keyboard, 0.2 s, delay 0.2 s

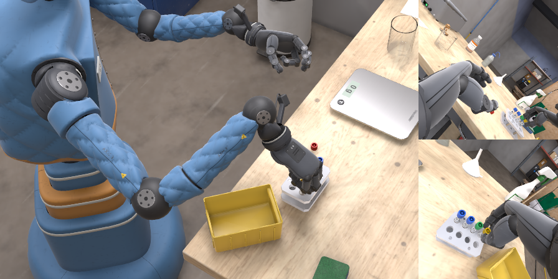R 120 1322 913, 0 100 0, 81 0 -59, 12, tips 17 31 123, 25 60 125, 6 58 125, -13 40 67. L 116 1280 1243, 18 10 -98, -98 0 -18, 46, tips 17 -16 124, 26 -78 125, 6 -78 125, -13 -40 67. Camera 1409, -6 78 62, 100 7 0

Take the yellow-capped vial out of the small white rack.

R> x12 thumb 1 12 -3 index 0 0 -1 middle 0 -6 -1 ring 0 0 -2
